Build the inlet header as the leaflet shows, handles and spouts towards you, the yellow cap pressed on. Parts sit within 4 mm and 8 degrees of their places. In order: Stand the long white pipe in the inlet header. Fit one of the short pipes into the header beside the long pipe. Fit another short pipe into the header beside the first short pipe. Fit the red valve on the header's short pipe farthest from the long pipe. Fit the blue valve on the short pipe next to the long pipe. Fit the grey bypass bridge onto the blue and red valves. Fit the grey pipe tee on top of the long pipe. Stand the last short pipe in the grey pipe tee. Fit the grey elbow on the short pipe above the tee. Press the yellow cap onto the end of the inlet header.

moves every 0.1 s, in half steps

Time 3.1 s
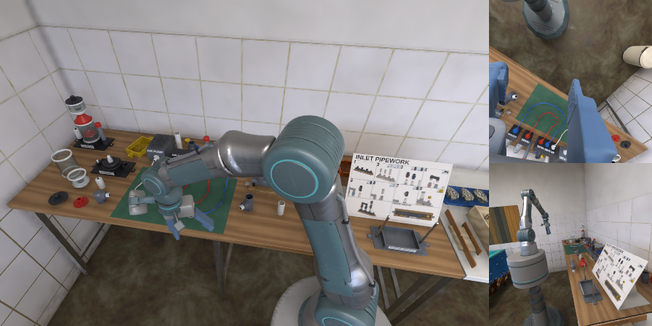C542 R448679362500600500402500482090e522566325

R502498498
B501502500
B503506500
B507513500
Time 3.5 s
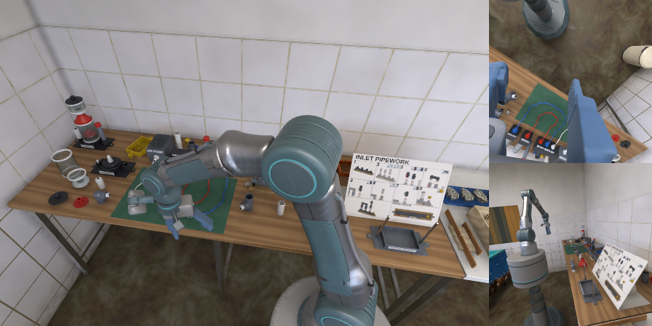C542 R447679363499600500402499482090e521566325

R500498498 B511520500
B515527500
B519534500
B522540500
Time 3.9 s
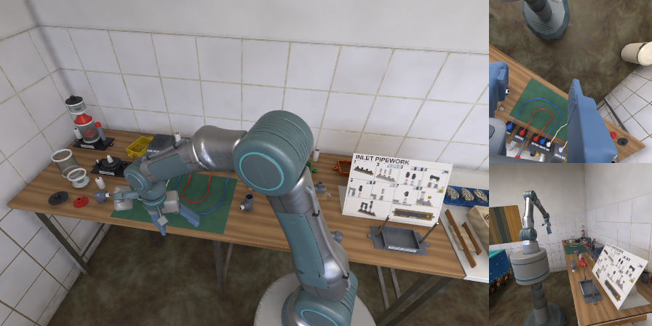C542 R437679366499600500402499482090e510566329

B525545500
B528550500
B531555500
B533559500
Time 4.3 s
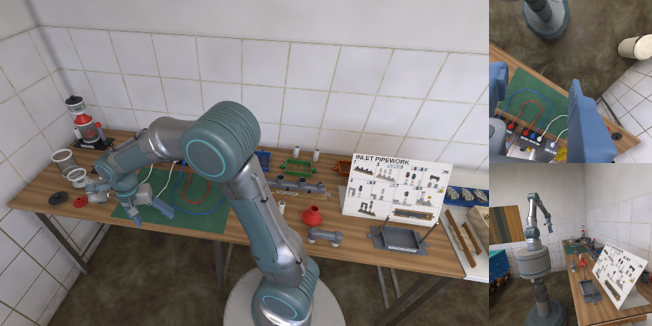C542 R412679374500600500402500482090e489566336

B534563500
B536565500
B537567500
B538568500
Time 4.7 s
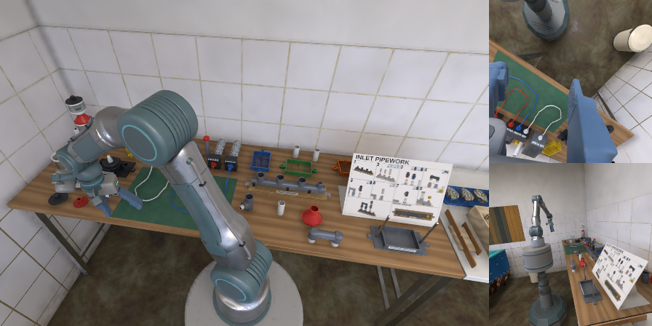C542 R384679384500600500402500482090e462566345

B538569500
B538569500
B538569500
B537567500
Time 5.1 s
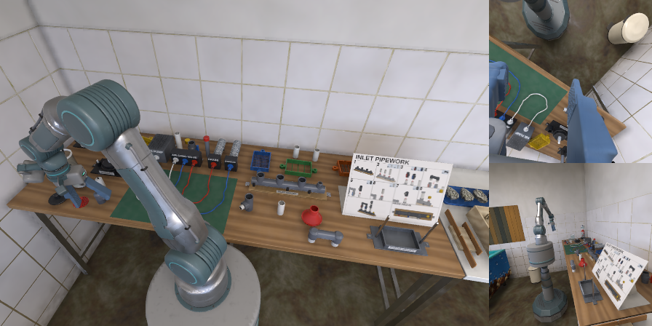C542 R354679393500600500402500482090e432566355

B536564500
B534561500
B532557500
B529553500
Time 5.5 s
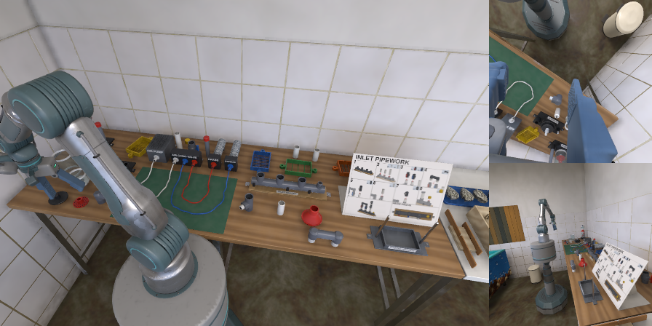C542 R328679402500600500402500482090e405565364

B526548500
B524544500
B521538500
B517531500
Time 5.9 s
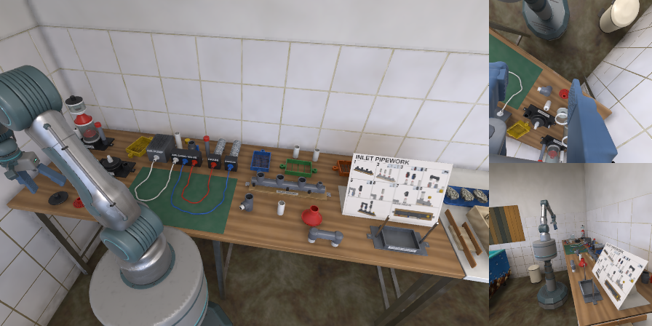C542 R310679408500600500402500482090e386565370

B513524500
B510517500
B506511500
B504505500
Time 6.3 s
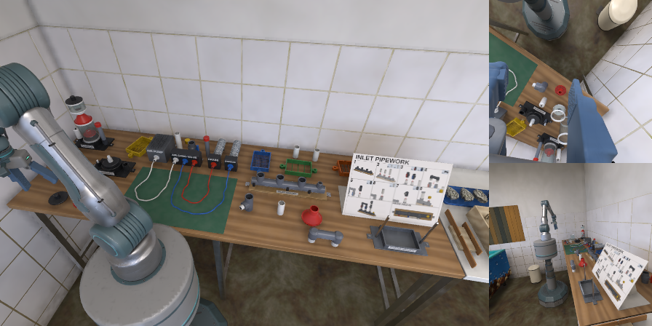C542 R303679411500600500402500482090e378565373

B512505500
B526510501
B540516501
B547519501
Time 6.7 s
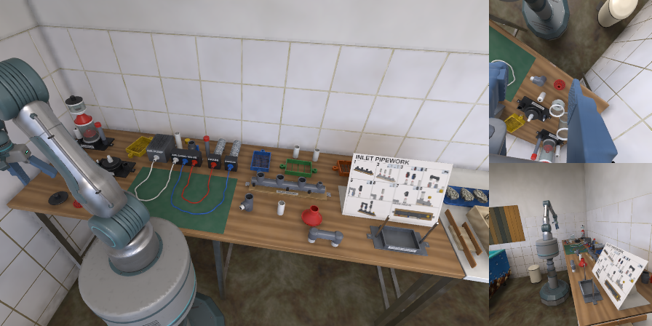C542 R297679420499600500402500482090e372566381

B545518500
B534514500
B517507500
hold
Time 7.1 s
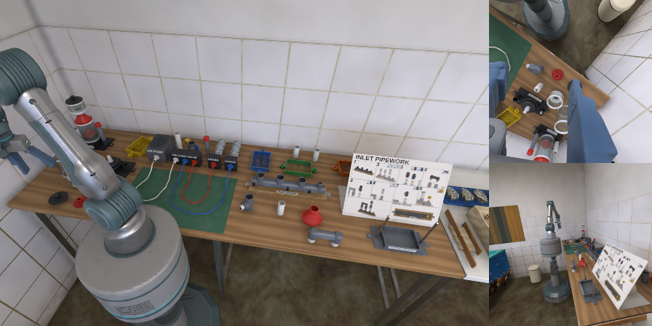C542 R289679431500600499402500482090e364565394

hold
hold
hold
hold
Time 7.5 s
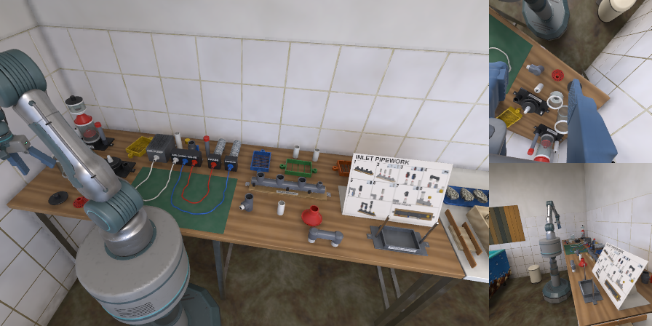C542 R290679431500600500402500482090e364566394

hold
hold
hold
hold
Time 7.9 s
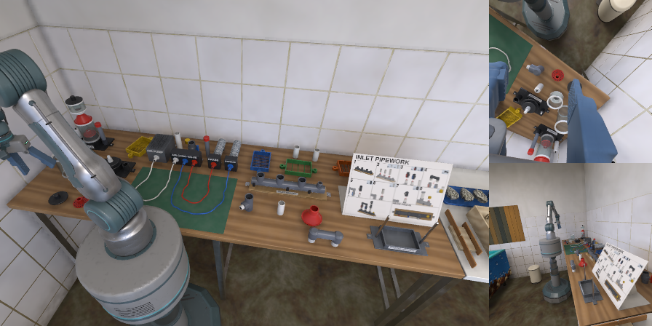C542 R290679431500600500402500482090e364566394

R514500511500496500484
R529506528500492500473
R554512556500484500500
R573518577500478500472
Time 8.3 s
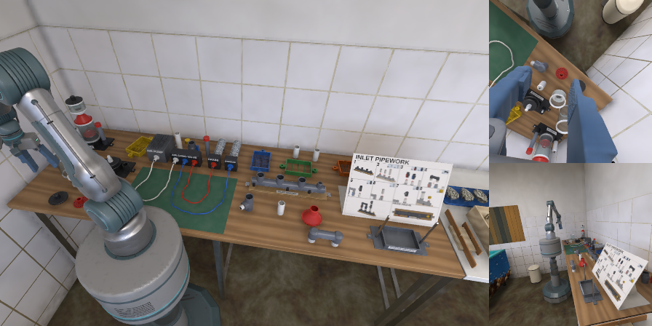C542 R295680436500600500403500477063e366565395

R586520592500474500500
R592524596500472500500
R591524599502472501500
R592526599503472499500
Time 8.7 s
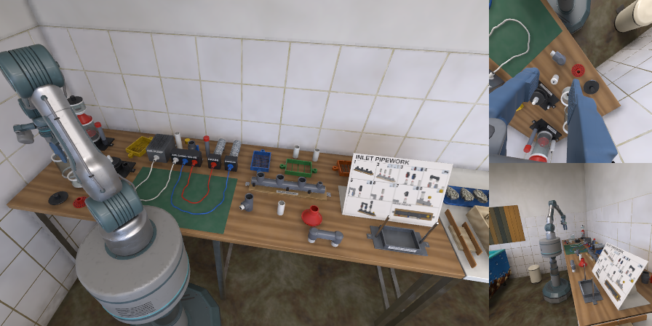C542 R314686458499600499410499457053e371566403

R591524599503472499500
R591524598501472498500
R593524600501472498500
R593526600501472498500
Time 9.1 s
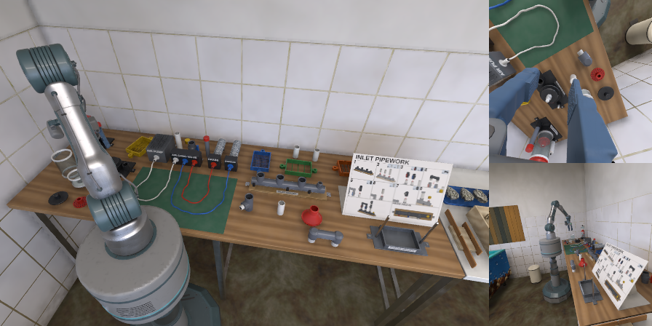C542 R332691478500600499420499440053e374568413

R591526599503470500500
R590526599503470500500
R590526600501472498500
R592528601501472499500
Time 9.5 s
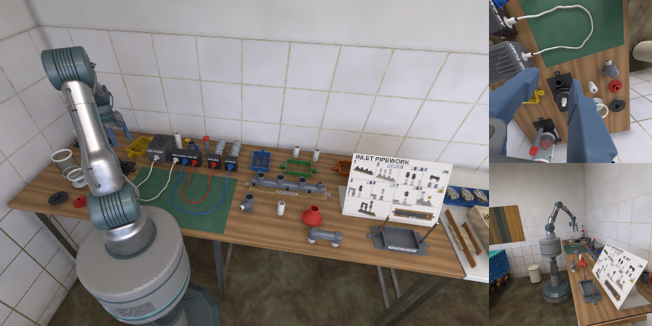C542 R350697498499600499433499425053e379573426

R591530601501472499500
R590528599502472499500
R588528599502472499500
R589530599502472499500
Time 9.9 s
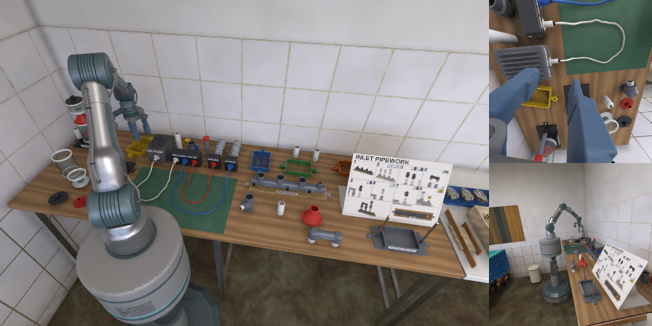C542 R366702516500600499447499415053e385582440

R590532599503472501500
R590532599502472499500
R588534599502472499500
R587536599502472499500
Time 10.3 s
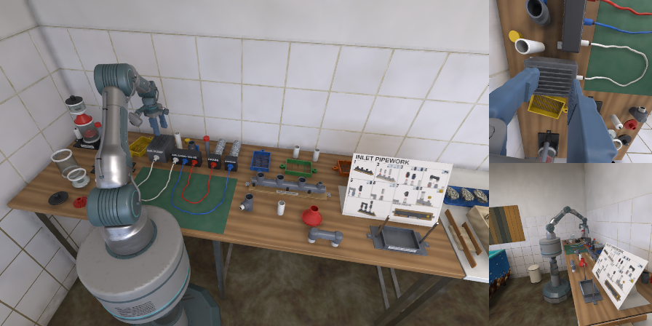C542 R383709536500600499465499406053e393595454

R583540594502474499500
R577540586504476499500
R555538563504482499500
R534530537502488500500
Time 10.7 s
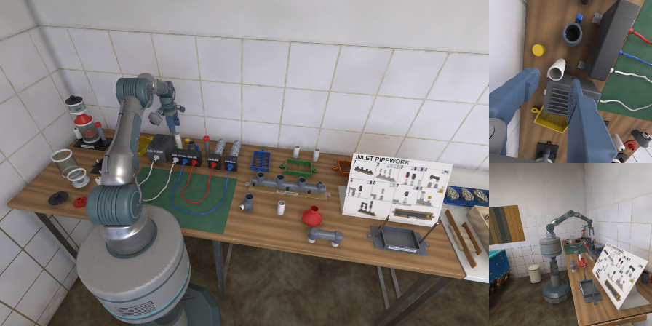C542 R399718553499600499481499402053e400612466

R511516516
hold
hold
hold
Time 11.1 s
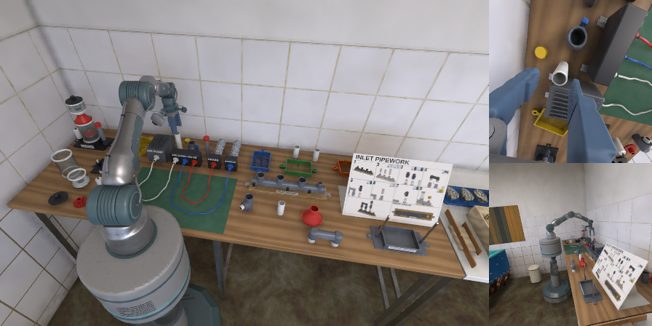C542 R401720555500600499483499402053e401616468

hold
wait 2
R497494494
hold
hold
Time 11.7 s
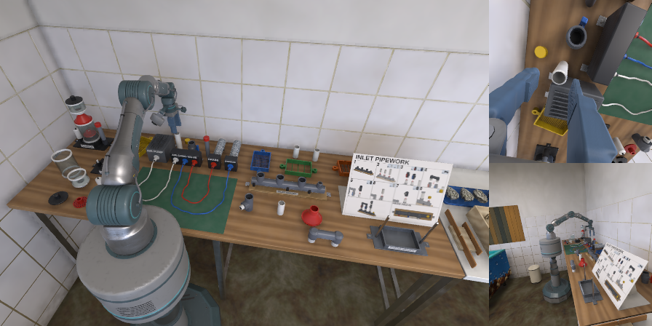C542 R400720555500600499483499402053e401615467

hold
R500514500502500500500
R500532502
R500550502
R498554500500500500493
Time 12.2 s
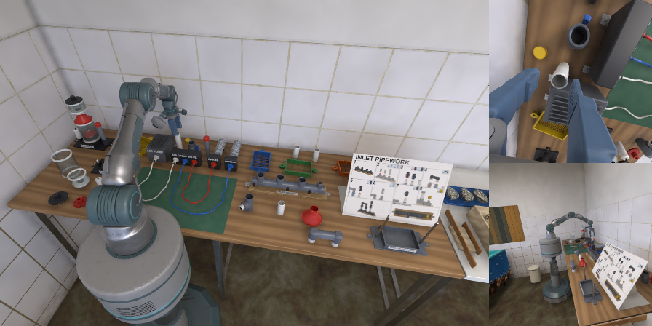C542 R400725555500600500483500402053e401619469

R498548498
R497538496502500500486
R500522500
R500512500
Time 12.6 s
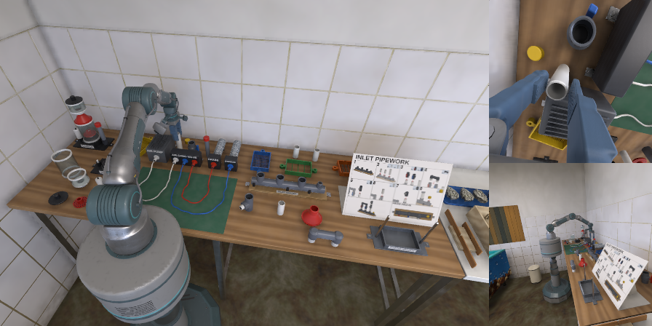C542 R400734556500600500483500402039e401623471

hold
R500498498
R500496498
R500496498500500500462
hold
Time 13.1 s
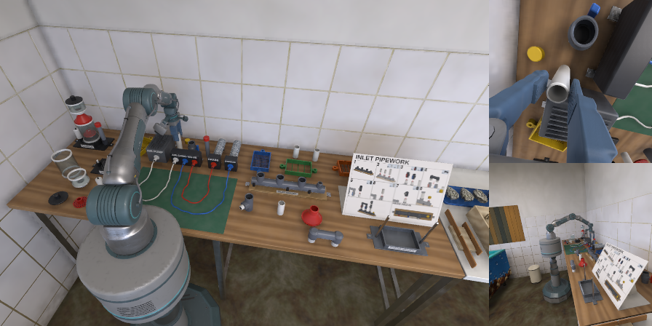C542 R401735556500600500483500402039e401624471

hold
hold
hold
hold
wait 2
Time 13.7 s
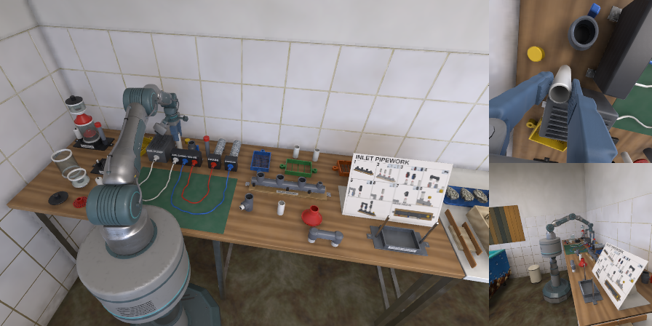C542 R401735556500600500483500402031e401625471

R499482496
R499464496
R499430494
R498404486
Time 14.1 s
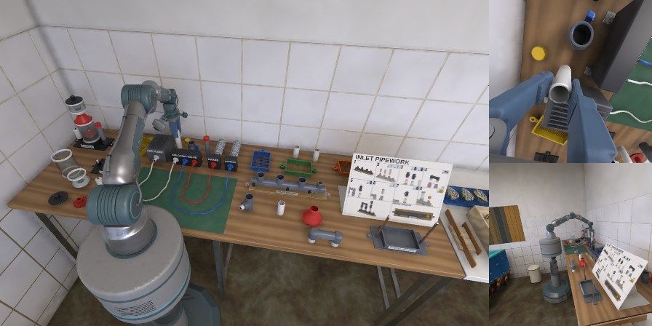C542 R401726556500600501483501402031e401621469

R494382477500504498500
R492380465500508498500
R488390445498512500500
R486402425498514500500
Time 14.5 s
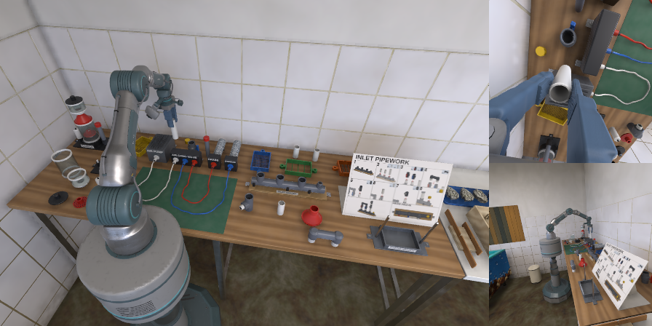C542 R399704548500600501477501403031e400603461

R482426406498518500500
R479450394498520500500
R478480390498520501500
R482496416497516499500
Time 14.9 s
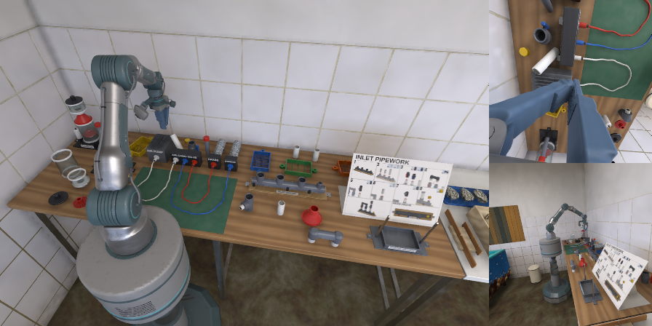C542 R396695531500600501466501406000e399585445

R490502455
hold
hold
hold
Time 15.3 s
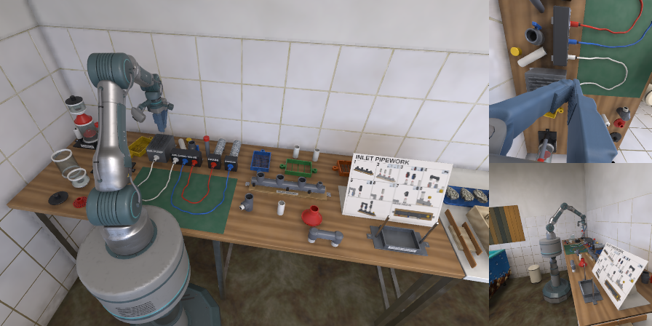C542 R395696525501600500462500407000e398583443

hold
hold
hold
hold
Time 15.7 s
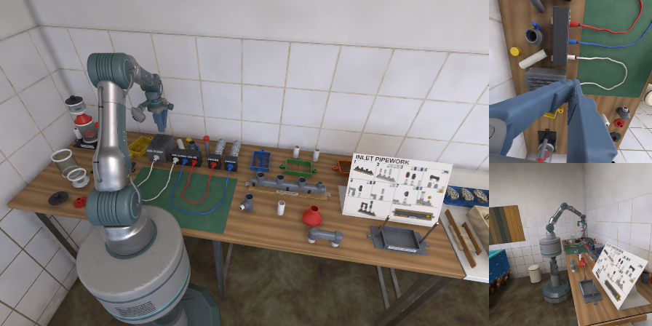C542 R395696525501600499462500407000e398582443

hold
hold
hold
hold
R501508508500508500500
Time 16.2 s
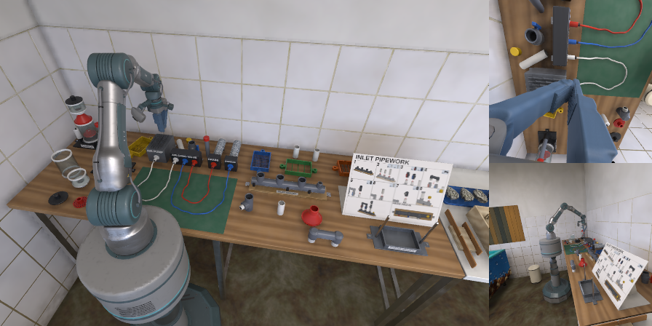C542 R395696525501600499462500407000e398583443

R504522522499518503522
R508546544497532503500
R512566563496546506540
R514584575495554507540
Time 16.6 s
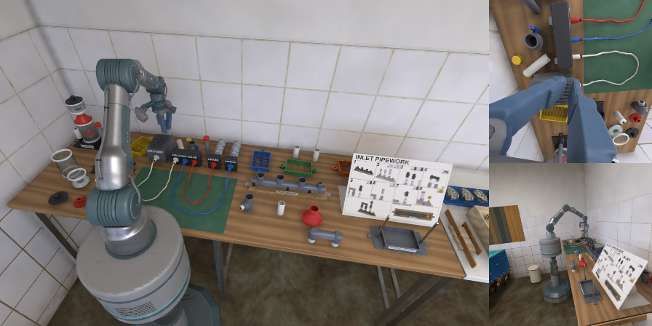C542 R396702531499600498449498414010e399592452

R516590579496558508500
R515592578498558507500
R513592574499556507500
R512594568501550508500
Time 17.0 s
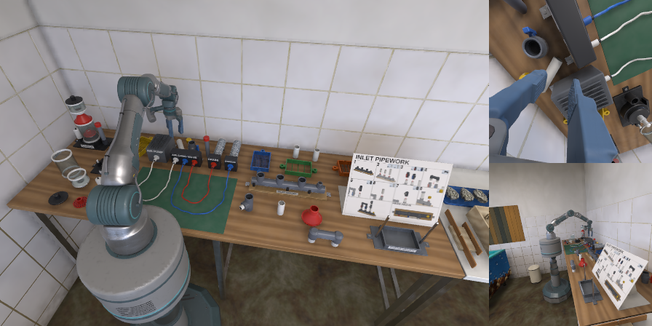C542 R399723549492600496417491445041e403614466

R512590560503544506500
R507570538503530503500
R501546520502516501500
R498520506
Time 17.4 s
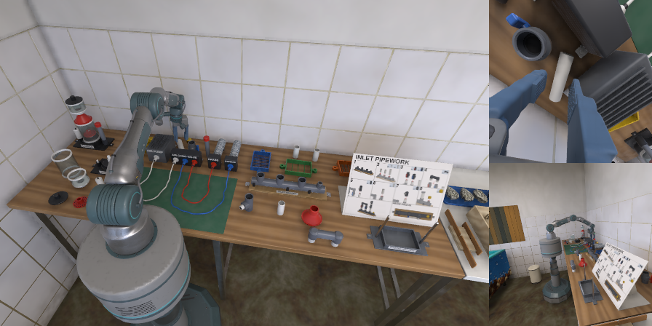C542 R401738558488599498407488465041e405631473

hold
R499498498502500501500
hold
hold
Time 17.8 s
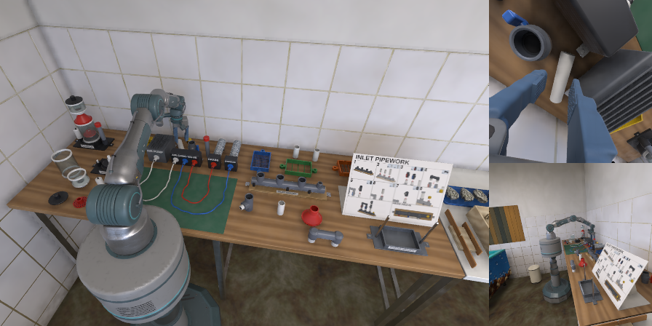C542 R401739558487599499407488465041e405632473

R497516497502500501500
R495536495
R491556493
R491560495
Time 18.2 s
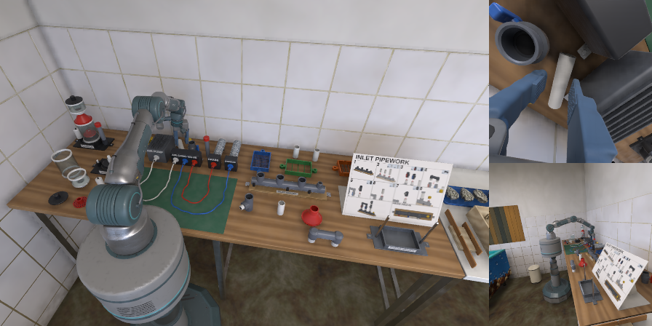C542 R401744558487599499407488465041e405635474

R491556493
R493544494
R495526496
R499514498
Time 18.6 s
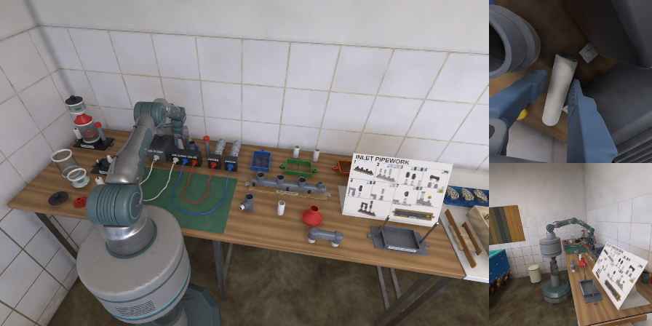C542 R399755558487599499407488465041e405642475

hold
hold
hold
R499496498500500500460
hold
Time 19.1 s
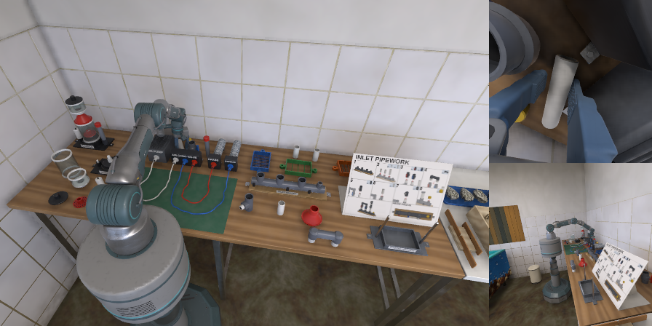C542 R399756558487599499407488465041e405643476

hold
hold
hold
hold
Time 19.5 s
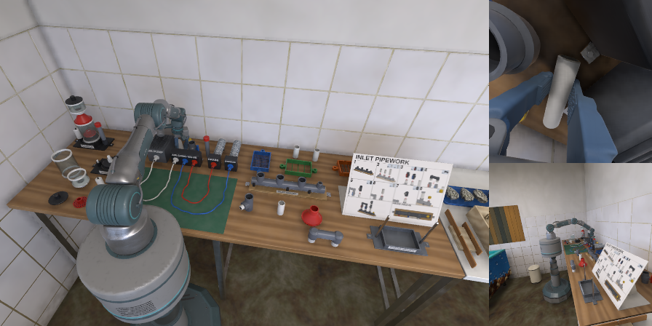C542 R399756558487599499407488465030e405643476

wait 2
R499480498
R497456495
R499418489
R500390479500498500500
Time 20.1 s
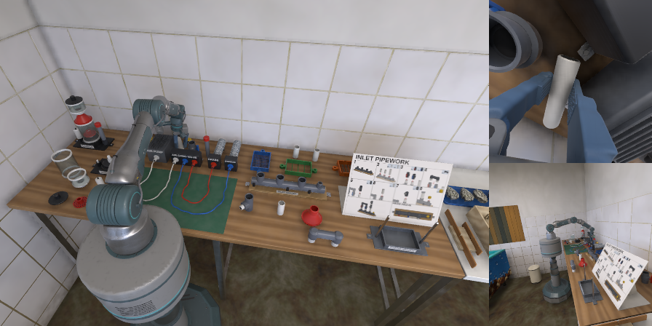C542 R399751558487599499407488465030e405636474

R502374461497496497500
R502374440493490496500
R503388420482478491500
R505402405473466485500
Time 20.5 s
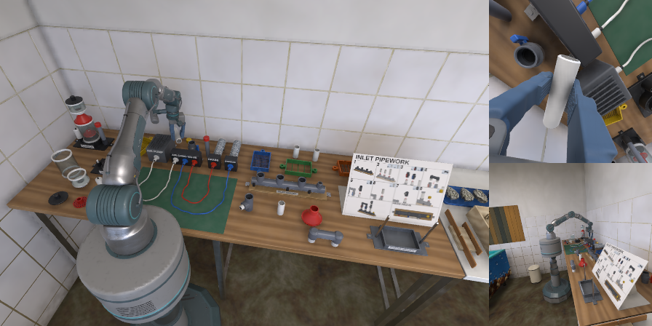C542 R400728549489599497409489461030e404614466

R509426401464452476500
R512444405461444469500
R512462415461442464500
R513470428465442460500
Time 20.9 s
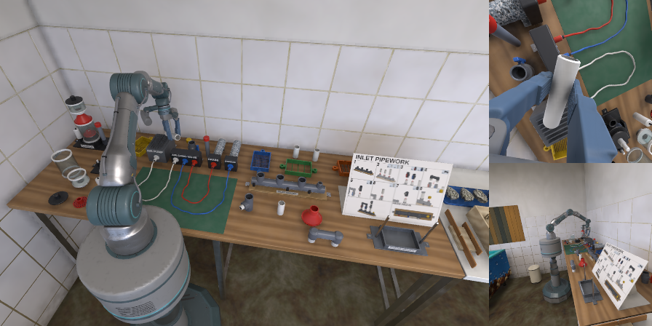C542 R402713529514595472427491432030e397606462

R513476437469440457500
R514480444472440455500
R512482449477440452500
R513484455482440450500
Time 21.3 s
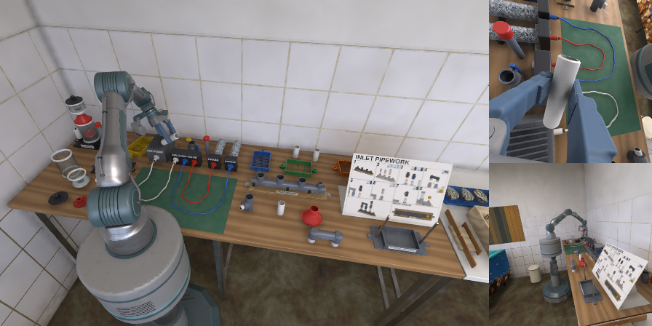C542 R404710519548582468453493412030e385604459

R513484461487440449500
R511488464493440449500
R507488468498440449500
R506488471504440449500
